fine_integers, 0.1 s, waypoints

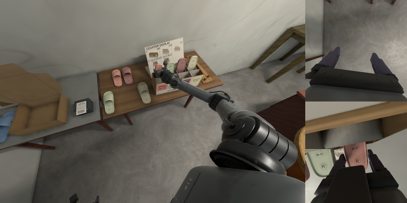R 617 -602 948, 75 -49 -44, 55 84 0, 70. L 326 328 867, 35 14 -93, -48 -82 -30, 94. Base. Head -49 60. Camera 204 -50 1586, 33 -37 -87, -75 -66 0
61726,-60152,94820,5864,19625,-3649,7015,32591,32778,86693,-27588,8071,-4411,9400,0,0,0,-8476,10505

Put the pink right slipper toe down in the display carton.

61720,-60169,94917,5894,19559,-3579,8421,32592,32779,86693,-27721,8087,-4285,9400,-10,21,-2,-8350,10529
